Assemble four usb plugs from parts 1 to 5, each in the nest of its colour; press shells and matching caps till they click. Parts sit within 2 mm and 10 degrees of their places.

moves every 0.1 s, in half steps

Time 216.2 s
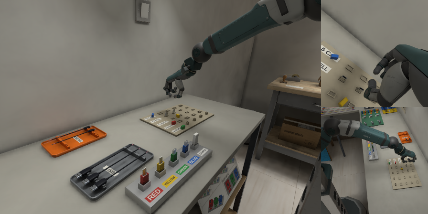C520 R517561446500600500430500571006t517532607i518562608m507544574e597472371

R505522506 B500500500
R510546509500502500500
R513558512500504500500
R513556512
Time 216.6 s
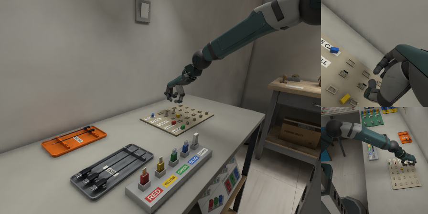C520 R519569448500600500431500572006t517532607i518562608m507544574e596475374

R508548509
R503542503
R502530501
R502522501
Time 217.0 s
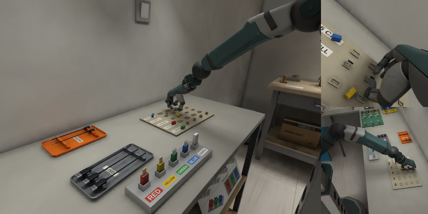C520 R520578449500600500431500573006t517532607i518562608m507544574e594479376

R500510500
hold
hold
R500500500
Rt501505500i501495500
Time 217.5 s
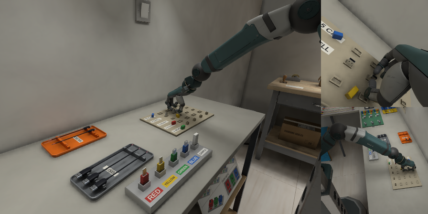C520 R520579449500600500431500573006t517532607i518562608m507544574e594479377

hold
Ri500495500
Ri501495500
Ri501495500
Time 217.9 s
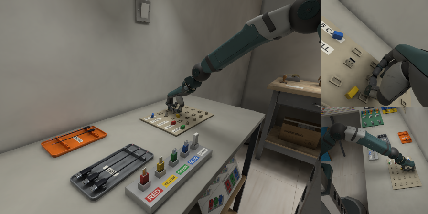C520 R520579449500600500431500573000t518537607i518557608m507544574e594479377

Rt500501499i501495499
Rt500498499i500499499
Rt500500498i500498498
Rt500502498i500498498m500500497
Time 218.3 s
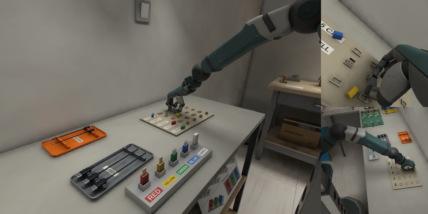C520 R520579449500600500431500573000t518536606i519554608m507544574e594479377

Ri500498499
Rt500503499i500497499m500500497
Rm500500497
R500498500m500500497
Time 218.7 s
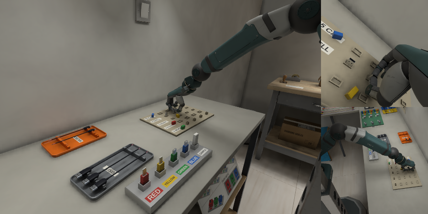C520 R520579449500600500431500573000t518537606i519553607m507544570e594479377

R500494500m500500497
R503486499t500503499m500500497
R503466499m500500497
R503446497
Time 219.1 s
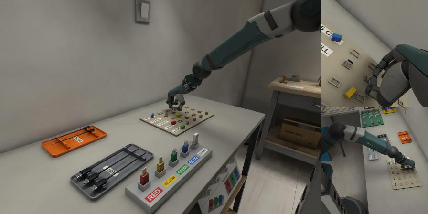C520 R520576449500600500431500573000t518537606i519553608m507544566e595478376

R513430485
R526424471501500503500
R546444447503500503500
R562472429503500503500
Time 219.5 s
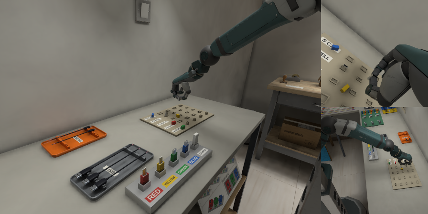C520 R526562443498600502431498573000t518537606i519553608m507544565e602467368

R568490423503500503500
R571498422503500503500
R571502422501500503500
R569502421501500503500
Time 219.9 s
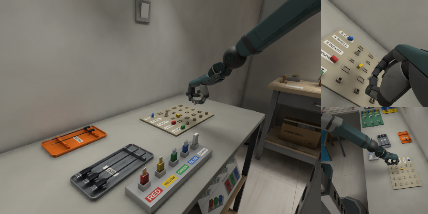C520 R541561426495600504432494573000t518537606i519553608m507544565e614456355

R569500421501500503500
R566500424501500503500
R556500436502498501500
R542502453
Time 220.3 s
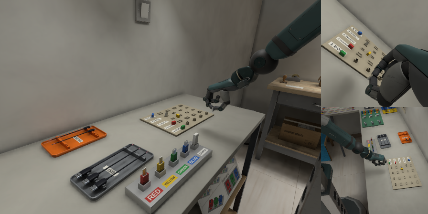C520 R555560411493600507431490572000t518537606i519553608m507544565e625450343

R523502474500500500500
hold
hold
hold
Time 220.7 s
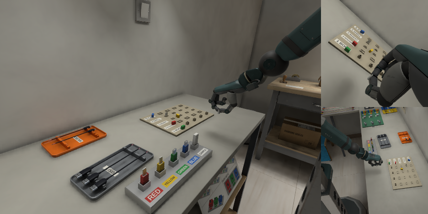C520 R558561407493599507431490572000t518537606i519553608m507544565e627449341

hold
B506500500
B516500501
B528500503
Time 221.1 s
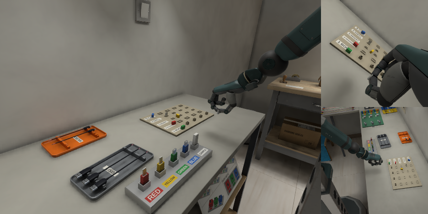C520 R556561405493600506431490572000t518537606i519553608m507544565e625449339

B538500504
B547500505
B555500506
B561501507
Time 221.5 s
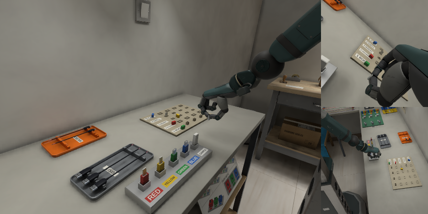C520 R544561392493600506431490571000t518537606i519553608m507544565e613449324

B565501507
B566500505
B566500504
B563500506
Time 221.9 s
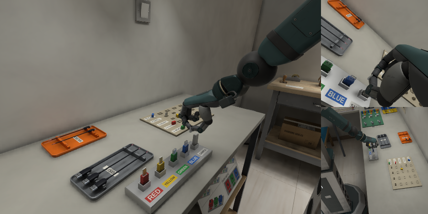C520 R523561365493600506429490570000t518537606i519553608m507544565e595449301

B558500506
Ri501496498m500501499 B552500505
B544500505
B535500504
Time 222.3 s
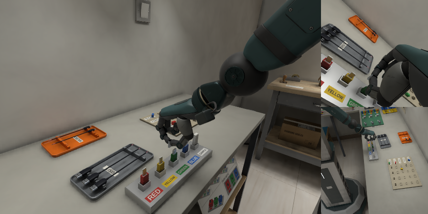C520 R508561346493600506428490569000t518537606i519553608m507545564e580449283

B523500502
B512500501
hold
hold
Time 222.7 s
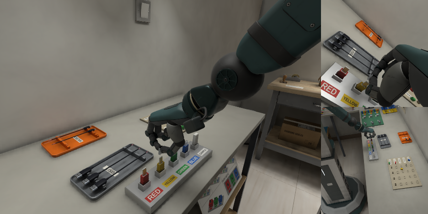C520 R503561340493600506428490568000t518537606i519552608m507545564e576449278

hold
hold
R500500500
R500506506
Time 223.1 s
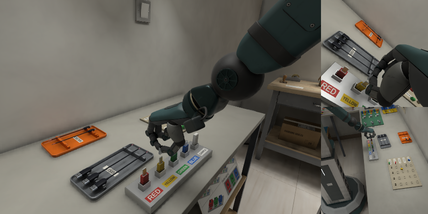C520 R503561341492600506428490568000t518537606i519552608m507545564e577449278

R501510511500502500500
R501512509
R501510503
R500506500
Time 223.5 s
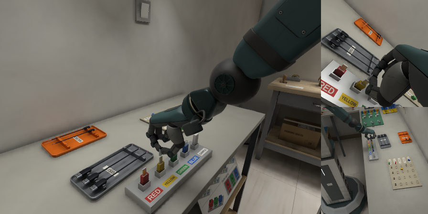C520 R504563342493600506428490569000t518537606i519552608m507545564e575450280

hold
hold
hold
R501502498
R501504496501500503500t501502500
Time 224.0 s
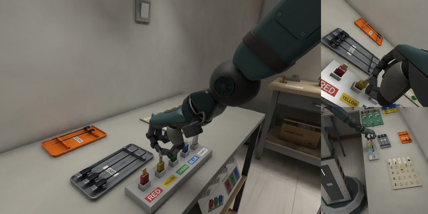C520 R504563342493600506428490569000t518537606i519552608m507545564e575450280

R500504500
R499506502
R499508502
R500508500
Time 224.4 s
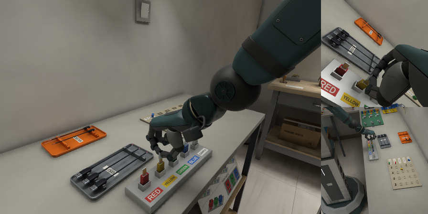C520 R504565342492599507429489569000t518536606i519552608m507545564e574450281

hold
R500502500
hold
hold
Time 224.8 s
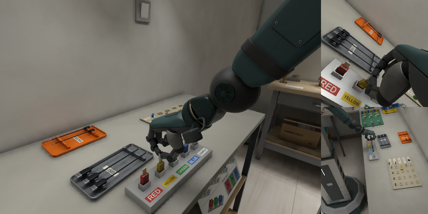C520 R504566342492599507429489569000t518536606i519552608m507545564e573450281

R501504498
R501508498
R501510498
R501510498
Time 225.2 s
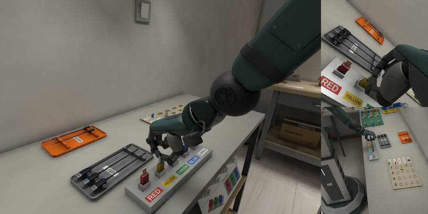C520 R504567342492599507429489569000t518536606i519552608m507545564e573450282

R501510498
R501508498
R500508500
R500506500
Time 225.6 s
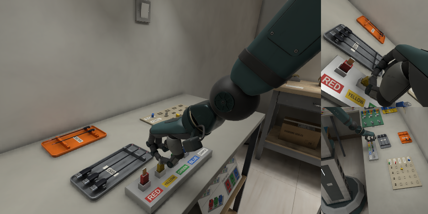C520 R504569341491599507429489569000t518536606i519552607m507545564e571451283

R500504500
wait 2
Rt500502499i500498499
Rt500501500i500499500
Rt500498500i500502500
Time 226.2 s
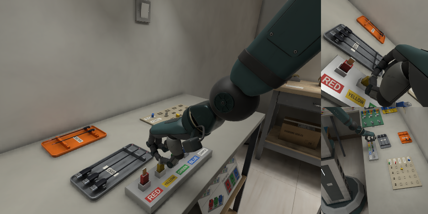C520 R504569341491599507429489569000t518536606i519553608m507545564e571451283

Rt500495500i500504500
Ri500504500
Rt500498500i499505500m500500501
Rt500501500i499504500m500499505
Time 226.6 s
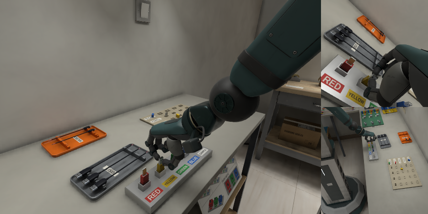C520 R504569341492599507429489569004t518532606i519557608m507545564e571451283

Rm500500506
R500496500m499500506
R500490500m499500505
R500486500m500499504
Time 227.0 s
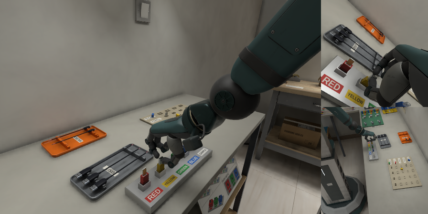C520 R504568341492599507429489569003t518534606i518560608m506544572e572451282

R500486500m500500502
R500490500m500500501
hold
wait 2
Rt500505500i501495500
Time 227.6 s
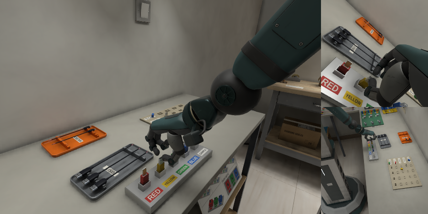C520 R504566341492599507429489569003t518534606i518560608m506544574e573450281

hold
Ri500495500
Ri500495500
Ri500496500
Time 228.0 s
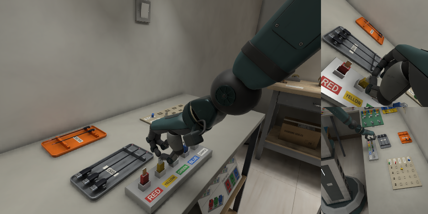C520 R504566341492599507429489569000t518538606i519555608m506544574e573450281

Rt500497500i500499500
Rt500501498i501498498m500500499
Rt500503498i501496498
R500504500m500500498
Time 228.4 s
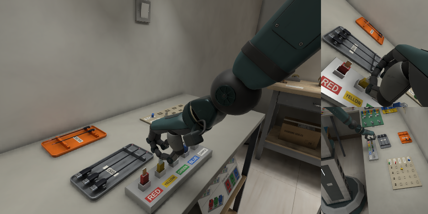C520 R504566341492599507429489569000t518538605i520551607m506544573e573450281

R500510500t500503499i500496499m500500498
R501516498t500504499i500496498m500500498
R503522499500500500500m500500498
R503528499t501505498i501496498
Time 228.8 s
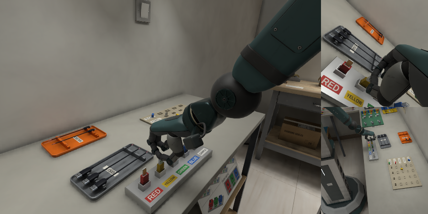C520 R504568342491599508429488569000t517539604i520550606m506544571e572451282

R503532497i501495499
R503532497t501506499m500500499
Ri500494499
R501524496t501507499i500493499m500500499
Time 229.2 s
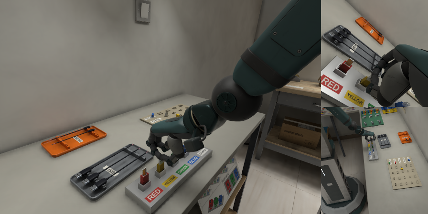C520 R504568342490599508429487569000t517540603i520551604m506544569e571451283

R501514498m500500499
R501506498t501508499m500500499
R500498500t502508498i500493498m500500499
R500496500t502508497i500493497m500500499
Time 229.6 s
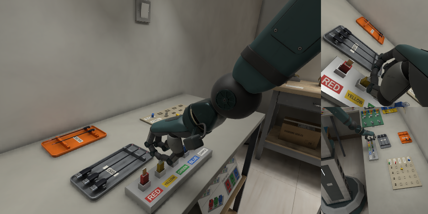C520 R504567341491599507429489569000t517540605i521549606m506544568e572451282

Rt502510495i500491495
R502498501t503511494i502490494m500500499
Rt502512493
R500500500t503513493i502489493m500501499
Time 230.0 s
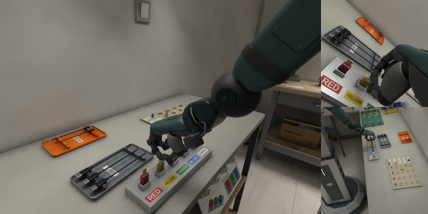C520 R504567341491599507429489569000t517540606i520550607m506544567e573450282

R500490500t503511494i502491494
R500474500t502503497i500500497m500500502
R486466510498500499500t501495500i499509500m500498504
R463472530499500497500t501491501i498512501m500500504
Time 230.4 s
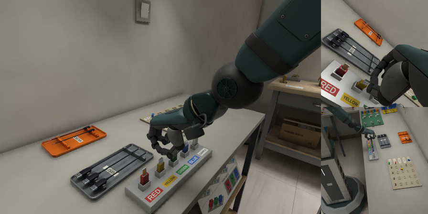C520 R503563342491599507429489569000t517540605i519552606m506543569e575450280

R443486549497498495500m500500502
R429496559497498495500m500500502
R424498562497498497500m500500502
R423500564497498497500m500500502
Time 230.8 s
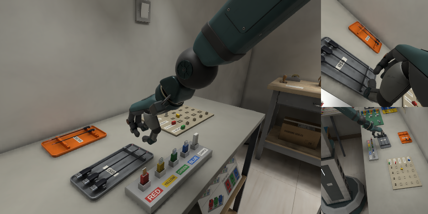C520 R489561354495600504427493568006t518532607i518562608m507543572e565454288

R425500564497498497500m500500502
R425500564497500497500
R425500564497500497500
R426500563499498497500
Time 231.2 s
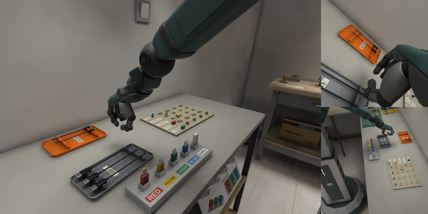C520 R473561368498600501427498568006t518531607i518562608m507543574e553463299

R434500555499498497500
R448500544
R466500529500500500500
R485500514
